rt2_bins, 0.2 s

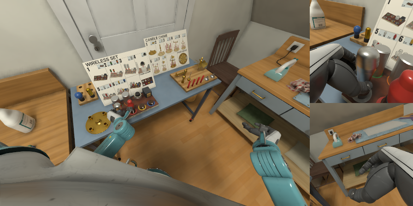R 450 -344 178, 81 21 -55, 25 -97 0, 25, tips 15 19 124, 15 75 126, 6 44 74. L 398 322 75, 74 11 -66, 14 -99 -1, 23, tips 16 -28 124, 21 -65 125, 4 -67 125. Base. Camera 123 21 625, 58 17 -80, 28 -96 0

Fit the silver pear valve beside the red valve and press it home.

0 128 128 128 128 128 128 187 128 128 128 128 128 128 128 128 128 128 128 125 128 128 124 233 128 128 128 128 128 128 128 128 128 128 128 128
